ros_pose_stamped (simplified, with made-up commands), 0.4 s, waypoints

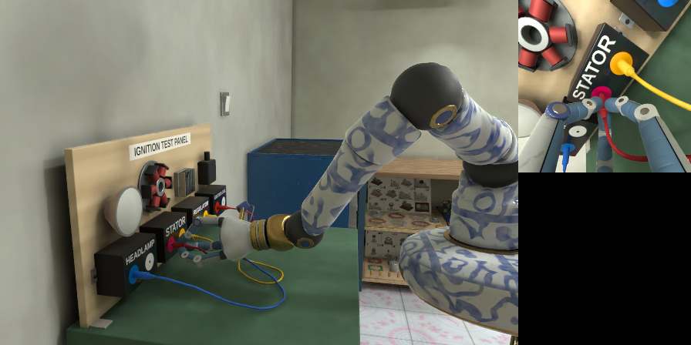R 666 153 76, 98 0 -21, -21 0 -98, 6, tips 0 -11 145, 7 5 145, -12 7 145. Base. Camera 339 888 378, 22 -96 -18, -97 -23 0
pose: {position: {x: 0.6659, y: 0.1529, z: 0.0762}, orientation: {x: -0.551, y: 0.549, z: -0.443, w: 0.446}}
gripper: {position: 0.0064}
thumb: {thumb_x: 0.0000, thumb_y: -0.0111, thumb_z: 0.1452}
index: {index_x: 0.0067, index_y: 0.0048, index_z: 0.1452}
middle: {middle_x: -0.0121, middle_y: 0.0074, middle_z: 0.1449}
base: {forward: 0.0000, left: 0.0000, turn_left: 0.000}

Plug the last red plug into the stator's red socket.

pose: {position: {x: 0.6854, y: 0.1529, z: 0.0771}, orientation: {x: -0.551, y: 0.549, z: -0.443, w: 0.446}}
gripper: {position: 0.0074}
thumb: {thumb_x: 0.0000, thumb_y: 0.0077, thumb_z: 0.1333}
index: {index_x: -0.0174, index_y: -0.0099, index_z: 0.1253}
middle: {middle_x: 0.0106, middle_y: -0.0062, middle_z: 0.1282}
base: {forward: -0.0005, left: 0.0000, turn_left: 0.001}
